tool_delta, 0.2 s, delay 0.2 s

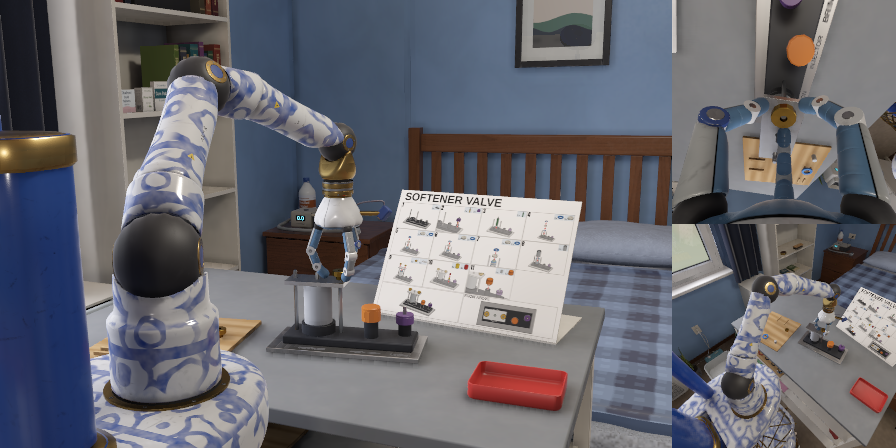R 0 354 1368, 0 100 0, -58 0 -82, 39, tips 0 -28 146, 24 14 147, -24 14 146. Base. Camera 510, 0 19 98, 100 2 0

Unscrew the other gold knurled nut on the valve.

R500499500499500498488t500507500i493496499m505497500
